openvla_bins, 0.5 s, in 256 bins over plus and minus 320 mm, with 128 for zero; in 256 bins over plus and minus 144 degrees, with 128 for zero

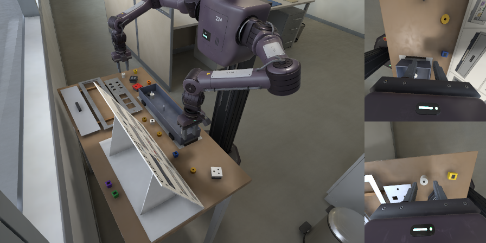R -374 -331 1445, -6 72 69, 84 -34 43, 42. L 31 58 1005, -6 73 69, -83 34 -44, 42. Base. Camera 830, 6 -73 -69

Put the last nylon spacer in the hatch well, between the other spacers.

128 128 128 128 128 128 97 136 158 99 128 128 128 97 128 128 128
